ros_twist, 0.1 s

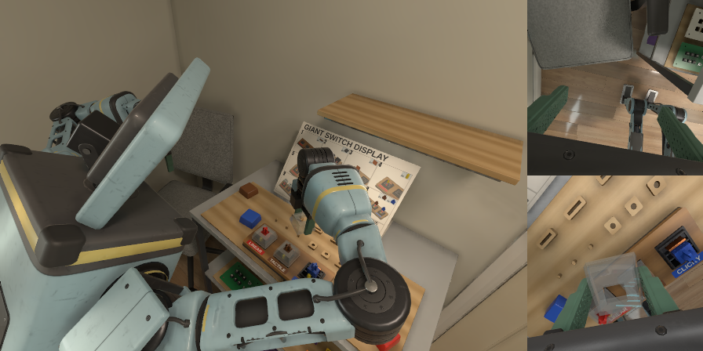R 505 -256 132, 1 0 -100, -48 -88 0, 56. L 383 309 122, 0 0 -100, 0 -100 0, 110. Base. Camera 58 -479 658, 61 52 -60, 67 -74 5

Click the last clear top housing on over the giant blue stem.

right_twist: {linear: {x: -0.151, y: -0.223, z: -0.039}, angular: {x: 0.03, y: 0.02, z: 1.23}}
right_gripper: {position: 0.045}
left_twist: {linear: {x: 0.000, y: 0.000, z: 0.000}, angular: {x: 0.00, y: 0.00, z: 0.00}}
left_gripper: {position: 0.110}
cmd_vel: {linear: {x: 0.000, y: 0.000}, angular: {z: 0.00}}
